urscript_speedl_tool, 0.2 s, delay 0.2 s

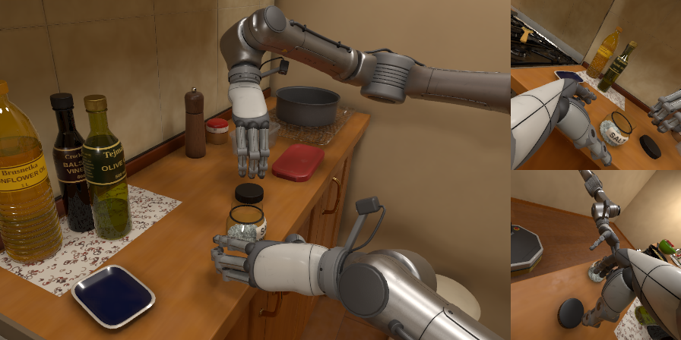R 12 325 681, 0 100 0, 14 0 -99, 82, tips 11 1 134, 25 100 136, 7 100 135, -12 101 131. L 21 376 488, -24 41 88, 96 0 27, 104, tips 9 10 133, 25 -112 135, 6 -113 135, -11 -113 131. Camera 429, 2 46 89, 100 -5 0

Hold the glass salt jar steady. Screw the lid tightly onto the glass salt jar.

speedl(in_tool([0.012, -0.039, 0.066, -0.01, 0.01, -0.35]), a=5) # right
rq_move(53) # right
set_thumb([0.000, 0.000, 0.000]) # right
set_index([0.000, 0.000, 0.000]) # right
set_middle([0.000, 0.000, 0.000]) # right
set_ring([0.000, 0.000, 0.000]) # right
speedl(in_tool([0.000, 0.000, 0.000, 0.00, 0.00, 0.00]), a=5) # left
rq_move(0) # left
set_thumb([0.000, 0.000, 0.000]) # left
set_index([0.000, 0.000, 0.000]) # left
set_middle([0.000, 0.000, 0.000]) # left
set_ring([0.000, 0.000, 0.000]) # left
